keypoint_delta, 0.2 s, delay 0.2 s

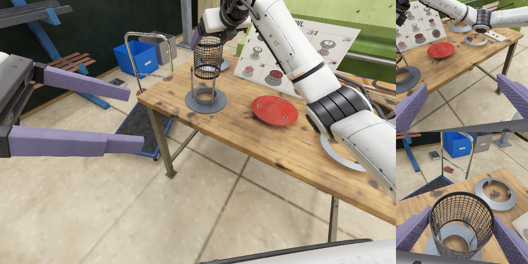R 36 228 609, -28 66 70, 93 0 38, 108. L -115 178 188, 79 52 31, 41 -8 -91, 128. Base. Camera 476, 0 76 65, 100 0 0

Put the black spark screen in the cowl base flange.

R501550500507500502492501496 L500500500 B500500500
